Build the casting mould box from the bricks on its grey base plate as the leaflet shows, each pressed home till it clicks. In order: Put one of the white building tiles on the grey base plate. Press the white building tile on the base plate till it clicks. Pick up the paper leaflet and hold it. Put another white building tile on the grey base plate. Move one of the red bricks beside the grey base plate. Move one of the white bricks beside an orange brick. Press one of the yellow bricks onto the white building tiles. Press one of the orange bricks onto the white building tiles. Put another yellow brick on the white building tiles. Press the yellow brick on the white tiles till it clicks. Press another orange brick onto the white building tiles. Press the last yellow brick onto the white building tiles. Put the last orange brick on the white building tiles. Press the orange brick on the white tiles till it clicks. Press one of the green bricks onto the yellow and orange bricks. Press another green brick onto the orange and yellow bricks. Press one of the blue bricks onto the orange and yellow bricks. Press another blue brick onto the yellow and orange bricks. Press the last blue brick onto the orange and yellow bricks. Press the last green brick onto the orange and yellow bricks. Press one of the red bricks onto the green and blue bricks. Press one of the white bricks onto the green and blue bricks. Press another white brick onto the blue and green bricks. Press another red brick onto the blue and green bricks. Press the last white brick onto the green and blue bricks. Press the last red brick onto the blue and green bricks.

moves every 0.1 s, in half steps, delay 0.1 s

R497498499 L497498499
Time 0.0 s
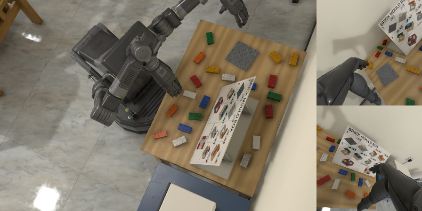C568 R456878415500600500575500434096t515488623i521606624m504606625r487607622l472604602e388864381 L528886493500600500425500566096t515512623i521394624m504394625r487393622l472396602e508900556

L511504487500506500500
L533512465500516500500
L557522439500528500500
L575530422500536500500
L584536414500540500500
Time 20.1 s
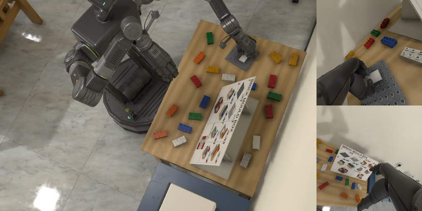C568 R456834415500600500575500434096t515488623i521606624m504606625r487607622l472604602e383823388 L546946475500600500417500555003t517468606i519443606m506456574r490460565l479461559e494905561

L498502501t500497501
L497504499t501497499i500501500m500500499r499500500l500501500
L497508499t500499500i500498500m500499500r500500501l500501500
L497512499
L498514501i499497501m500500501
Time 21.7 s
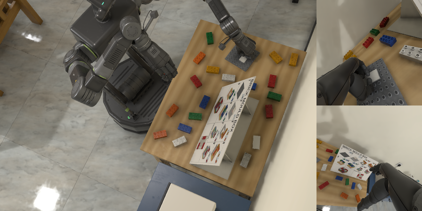C568 R455834415500600500575500434096t515488623i521606624m504606625r487607622l472604602e383824388 L546949475501600499417501555000t517464606i519443607m507456574r490460566l478461559e493907561

Li499494504
Lt501503502i499495503
L497504502
hold
Lt500503501
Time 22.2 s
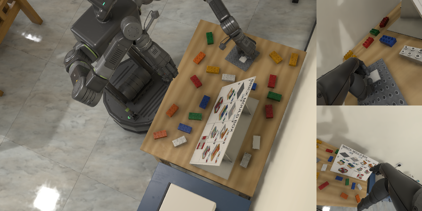C568 R456834415500600500575500434096t515488623i521606624m504606625r487607622l472604602e383823388 L546949475500600499417500555001t518465608i518441609m507456574r490460566l478461559e494906561

Rr500499500 Lt500503500
Ri501500500m501500500r500480501l501492504 Li499497502
Ri502500500m502500500r501448487l503463506 Lt500501500
Ri502500500r502438457l507439486 Li499497501
Rr502461448l506448460 Lt500500499
Rr502488463l504476456 Lt499499499
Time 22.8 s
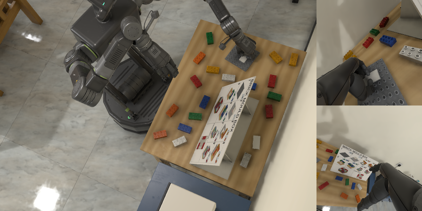C568 R456834415500600500575500434096t515488623i523605624m506606625r489543592l477550599e383823388 L546949475500600500417500555003t518467607i518440609m507456574r490460566l478461559e494906561

Rr501499488l500497472
Rr500500498l500500492 Lt500499500
Rr500500498l501500498 Lt500499500i499498502
R498500501502500499500r500501497l500500498
R501504506506498499500r500500498l500500498 Li499499501
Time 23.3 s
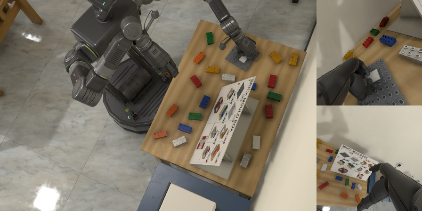C568 R456834415500600501575500434096t515488623i523606624m506606625r490540568l479538561e383823388 L546949475500600499417500555002t517465607i518440608m507456574r490460566l478461559e494906561

R504508514514498496500r500500499l500500499e500506496
R509512523522498494500r500500499e497508490 Le502494503
R511516531530496492500e496510489
R512518540539496491500e495516484 Lt500499499i500501500r500500499
R511518547548498491500e495524480 Lt501496498i501504498m500500498r500499498l500499498
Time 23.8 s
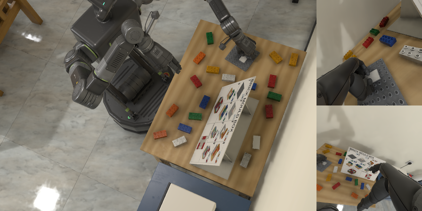C568 R459838423504597522577511437096t515488623i523606624m506606625r490540566l479538560e383826385 L546949475500600500417500555001t517465606i518441608m507456574r490460566l478461559e494905561

R510514557558498492500e496530477 Lt501494497i501506497m500500497r500500497l501500497
R509506567568500493500e493532476 Lt500501501i500500501m500500501r500500501l501500501
R504496570577504497500e490532476 Li499497502
R500484572586508501500e488538472 Li499495503
R498468568595512504500e488540472
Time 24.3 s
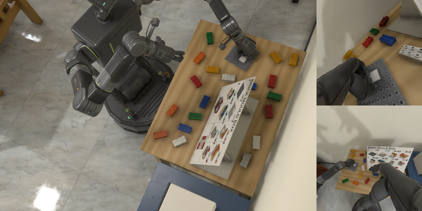C568 R461837442509567574576543452096t515488623i523606624m506606625r490540566l479538560e381834379 L546949475500600500417500555000t517464606i519443607m507456574r490460566l479461560e494905561

R495452559604514511500e486544471 Lt500502500i499497502
R493436543611516519500e482552469 Li499497502
R495422524618518528500e481550472 Lt500502501
R498414497623520537500e477552472 Lt500500501
R506412466629522543500e469556472
